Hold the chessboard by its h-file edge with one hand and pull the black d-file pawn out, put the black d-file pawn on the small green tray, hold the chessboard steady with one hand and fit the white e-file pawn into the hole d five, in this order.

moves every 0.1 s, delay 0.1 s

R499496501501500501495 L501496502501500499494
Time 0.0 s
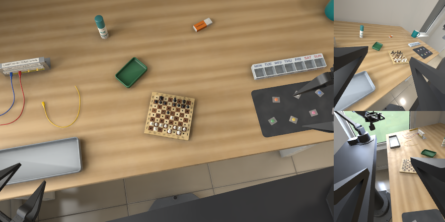C573 R570652298405528487486498599066 L436663264556527579581503442066

R495500503501501499500 L507499507499501501500
R487507507501502497491 L518504516496502504494
R478516511501504493500 L533509527493504507500
R470524515500506491495 L545514536490506510494
R464529517500508489500 L551519542488507511500
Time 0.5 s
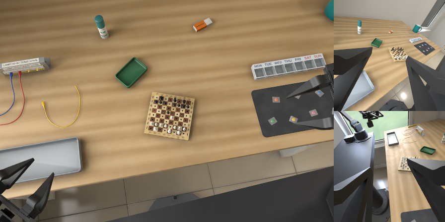C573 R565658300406534490489499599051 L444667270556537574578505438048

R461533518501508488494 L554522545487506512494
R461531516501508488500 L550521543489506511500
R465526514501507490500 L545517538491506510500
R469520513501506492500 L539513533493506509500
R472517512501505493495 L535510531495506509494
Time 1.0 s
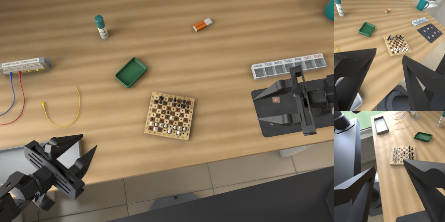C573 R552671305413549498498501600045 L462677285555558561573502432042

R473517512501505493500 L534510530496507510500
R473517511501505493500 L533511529497508511500
R473518511501505493495 L533511529497508511494
R469522513501506491500 L538514532495510512500
R465527515501507489495 L545517537493510513494
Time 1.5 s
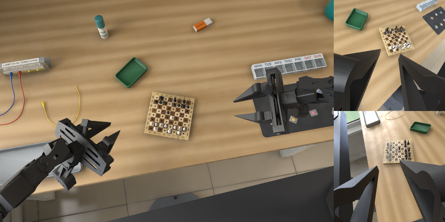C573 R542681309419559503505502600035 L475684295551570550569501428030

R461531516501507488500 L549519541491511515500
R459532515502507489494 L551520542490510515495
R461528514502506490500 L548518540490509514500
R464524513502505491500 L544516537491508512500
R469518512502504492500 L539512532493507510500
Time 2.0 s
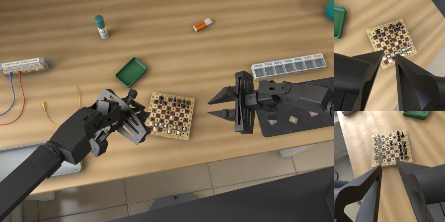C573 R528695313431572510516502599024 L494694310541586532560501420019

R474513512503503494500 L534508527494506508500
R481506510503501496500 L525503519496504505500
R488500507503500498500 L516498512
hold
hold
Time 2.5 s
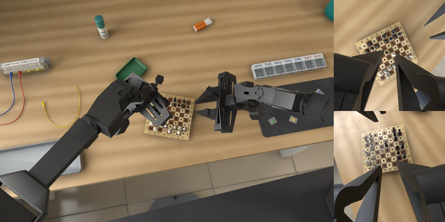C573 R522700316437577512519500598024 L502699317535591523555500417019

R492504505501501502476 L505502500504502501496
R488515506500503503500 L506514497506503502500
R486523508500504503500 L508523495507505503500
R486524508499505504500 L509525494507506504500
R488521507 L507521497507505503500
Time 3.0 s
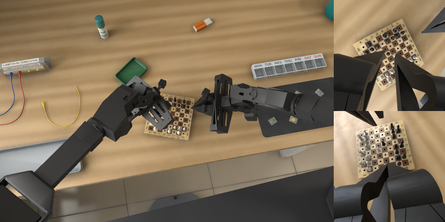C573 R520708317437576513521501598000 L504706316533591526552506415015

R490518506499504503500 L505517500
R492513506 L504513501
R494511504 L503509502
R502518499499501499500 L503504501
R510526495497501496500
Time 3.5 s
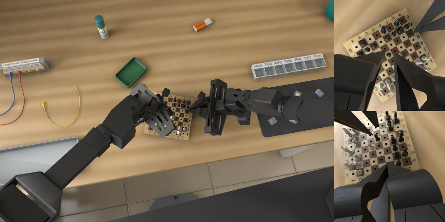C573 R519717318436576513523503597000 L504713315531591529550510414015

R511524494
R511523493497501495500
hold
hold
L501497503501501499500
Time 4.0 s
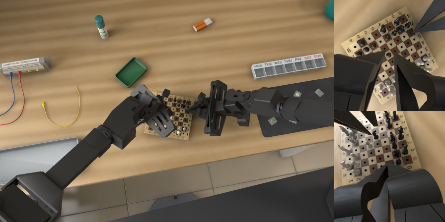C573 R519717318436576514525504597000 L505714315531590529550510414015

L500500504
L499501504501501498500
L499500504
L499499504
L500499503501500499500
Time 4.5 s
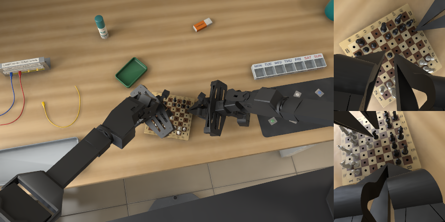C573 R519717318436576514525504597000 L504716316532590528549510413015

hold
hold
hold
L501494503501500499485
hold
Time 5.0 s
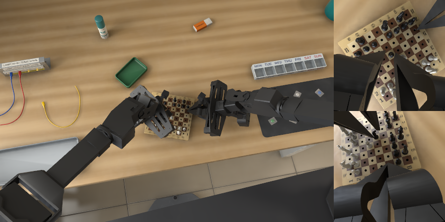C573 R519717318436576514525504597000 L504717315532590528549510413008

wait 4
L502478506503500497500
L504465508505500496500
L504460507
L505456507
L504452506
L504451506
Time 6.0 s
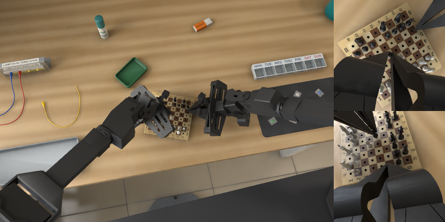C573 R519717318436576514525504597000 L504714315533590528548510413005

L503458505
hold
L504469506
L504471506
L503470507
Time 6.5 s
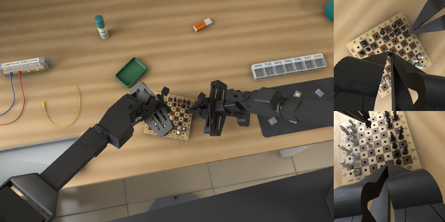C573 R519717318436576514525504597000 L504710315533590528548510413005

L498462514505499495500
L490453522506499494500
L477450535508498491500
L465453546509497490500
L457466553509495489500
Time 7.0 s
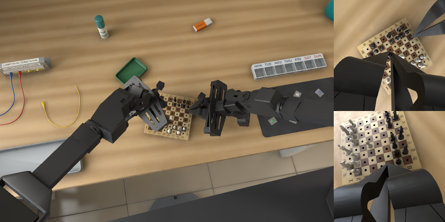C573 R519717318436576514525504597000 L499704321536588531548511413005

L454479556508495489500
L457486554508495489500
L463492551508496489500
L470500544507497490500
L477502538506497492500
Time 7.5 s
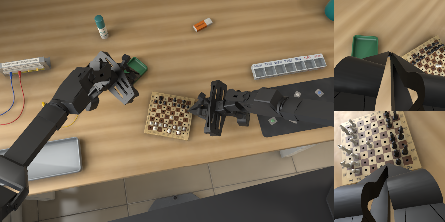C573 R519717318436576514525504597000 L481703341545580540553512416005

L483504529505497493500
L489504522
L494500515
hold
hold
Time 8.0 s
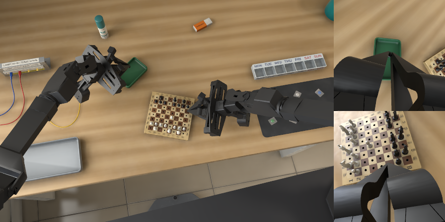C573 R519717318436576514525504597000 L475709347548577542556511418005

hold
L505499503503500499500
L508508500503500501500
L509514499503500501500
L510516497503500501500
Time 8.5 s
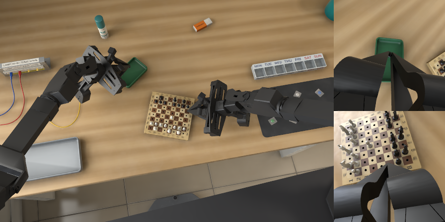C573 R519717318436576514525504597000 L476712347547577543556512418005

L508513499
L505510501
L504505504502499499500
L503500505502499499512
hold
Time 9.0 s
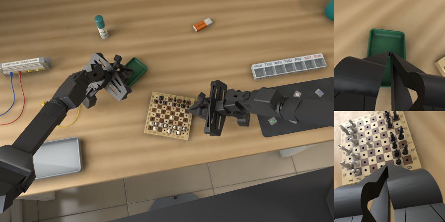C573 R519717318436576514525504597000 L478718347546577544556513418006

hold
hold
L504489506
hold
hold
L504472504504500499500
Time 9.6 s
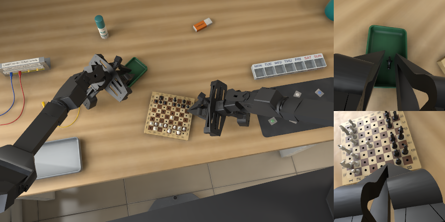C573 R519717318436576514525504597000 L478719347546577544556513418017

L505455501
L511437494503501499500
L520422486503502500500
L532428473501503502500
L543443460499504505500
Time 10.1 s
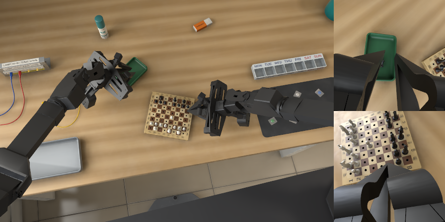C573 R519717318436576514525504597000 L481707342544579542557512418017

L551460450498505507500
L553470447498506507497
L551473449499505506500
L545475455499504506500
L537485461499503505500
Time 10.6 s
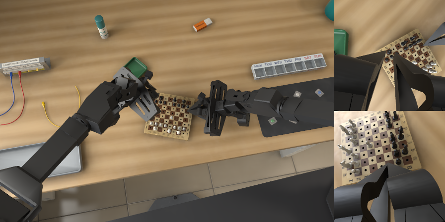C573 R519717318436576514525504597000 L500704321537587533551511415014

L530496467498503505500
L521504477500502503500
L513511486500501502500
L506516494
L502514500
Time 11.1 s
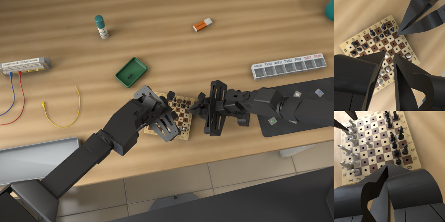C573 R519717318436576514525504597000 L508708311533590529548511413014

L501507502
L501501503501500499500
hold
hold
L501496505501500498500
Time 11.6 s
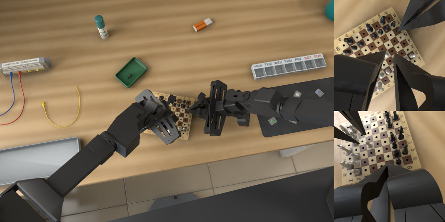C573 R519717318436576514525504597000 L508712311533590529548511413014

L501498507
L500501509
L500502509
L501501508
L501500506501500498500
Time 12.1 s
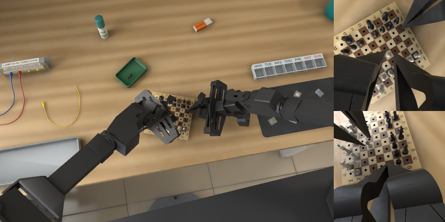C573 R519717318436576514525504597000 L507715312533590528548510413014

L502498505
L502497505
L503494505
L504492505502499498487
hold
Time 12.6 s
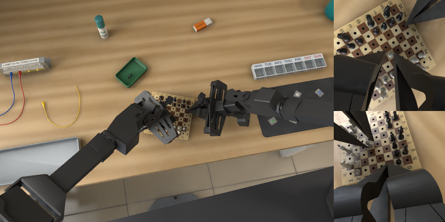C573 R519717318436576514525504597000 L507717311532591527547509412009

hold
L503490506
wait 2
L505477508503500497500
L506466510504500496500
L506462510
L506459509
L506456509
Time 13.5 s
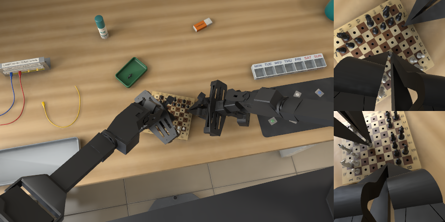C573 R519717318436576514525504597000 L507717311532591527547509412005

L506454509
L506458509
L505464508
hold
hold
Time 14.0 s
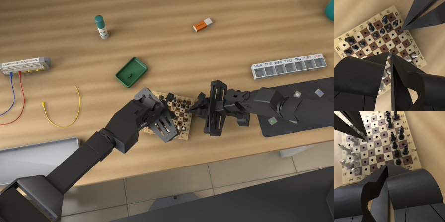C573 R519717318436576514525504597000 L507712312533591527547509412005

L500482511503499497500
L495492514501499498500
L493496517
L492500516502499499500
L495500513
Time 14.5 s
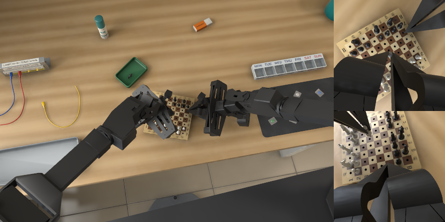C573 R519717318436576514525504597000 L505713314533590527548509412005

L500497510
hold
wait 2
L503490506
L503491506502500498500
L503494504
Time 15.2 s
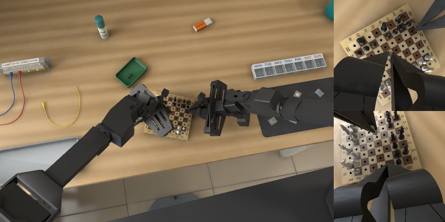C573 R519717318436576514525504597000 L504715316532591527548509413005

L503497501501500498500
L503498501
L503500500
L503499501
hold
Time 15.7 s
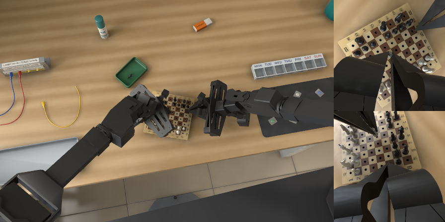C573 R519717318436576514525504597000 L504716315533590527548509413005

hold
hold
L503485504504500498500
L504479505506500496500
L502490503504500498500
L500501501502501500500
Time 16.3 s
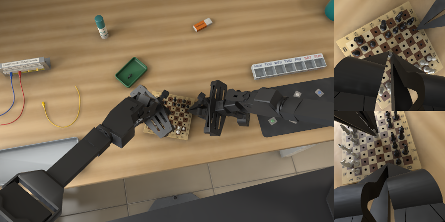C573 R519717318436576514525504597000 L504717315533590528548510413005

L500503501
L500504501
L500503501500500500500
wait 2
R512523494 L502492504501500499510
R511519496498500495500 L504480506503500498500
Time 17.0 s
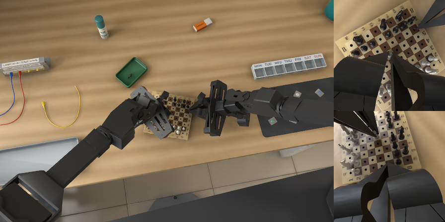C573 R519717318436576514525504597000 L504717315533590529548510413005

R504501499500500498500 L505466508504500497500
R497481503502500502500 L507452508505500496500
R499463504503499503500 L505438504506500494500
R503446502503499504540 L500428498507500491540
R512433496503500505540 L491428488509501487540
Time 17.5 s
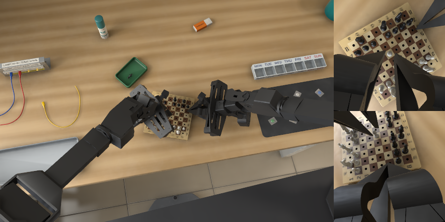C573 R519715318437576514526504597000 L504712315534589529548511413029

R522433488503499504540 L481435479510501484522
R530442483504498504536 L476442477511500483500
R533451481503498504500 L475447477511499483500
R532460482503499504500 L479454480510499485500
R529467485 L484459483508499487500
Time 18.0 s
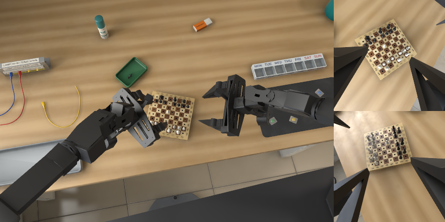C573 R529695312434574514525503597066 L496695306549579536546512412066

R519476490 L490467489506498490500
hold
hold
R501489501
hold
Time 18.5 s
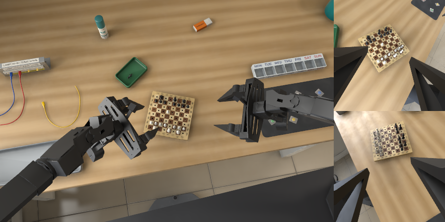C573 R535691308434573515525503597066 L493690301555574539548511413066

hold
hold
hold
hold
hold
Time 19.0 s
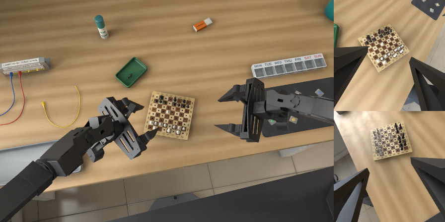C573 R536691309434573514525503597066 L493690301555574539548511413066

hold
hold
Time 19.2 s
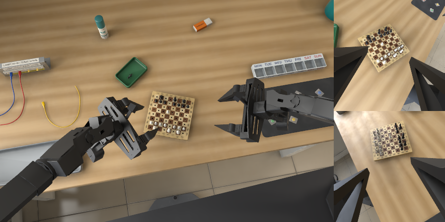C573 R536691309434573514525503597066 L493690301555574539548511413066

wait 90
R498489502
hold
hold
hold
hold
hold
hold
hold
hold
hold
hold
hold
hold
hold
hold
hold
hold
hold
hold
hold
hold
hold
hold
hold
hold
hold
hold
hold
hold
hold
hold
hold
hold
hold
hold
hold
hold
hold
hold
hold
hold
hold
hold
hold
hold
hold
hold
hold
hold
hold
hold
hold
done
